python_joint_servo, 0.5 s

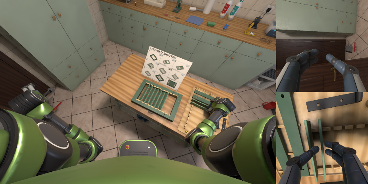R joints 50 13 77 17 -52 153, 439 -607 59, 0 0 -100, -87 49 0, 13, tips 0 -16 145, 12 15 146, -12 15 147. L joints 51 0 141 0 -105 -4, 391 589 422, 64 72 -26, -20 -17 -96, 20, tips 0 19 146, 12 -18 147, -12 -18 147. Torso joints 762. Base. Camera 99 1 931, 49 1 -87, 2 -100 0
right.servo_j([0.871, 0.218, 1.336, 0.294, -0.912, 2.675])
right.gripper.move(0.013)
right.move_thumb(0.000, -0.016, 0.145)
right.move_index(0.012, 0.015, 0.146)
right.move_middle(-0.012, 0.015, 0.147)
left.servo_j([0.883, -0.005, 2.455, -0.003, -1.838, -0.066])
left.gripper.move(0.020)
left.move_thumb(0.000, 0.019, 0.146)
left.move_index(0.012, -0.018, 0.147)
left.move_middle(-0.012, -0.018, 0.147)
torso.move(0.762)
base.move(0.000, 0.000, 0.000)

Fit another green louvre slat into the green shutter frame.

right.servo_j([0.871, 0.224, 1.281, 0.306, -0.863, 2.655])
right.gripper.move(0.000)
right.move_thumb(0.000, -0.009, 0.145)
right.move_index(0.012, 0.007, 0.146)
right.move_middle(-0.012, 0.007, 0.146)
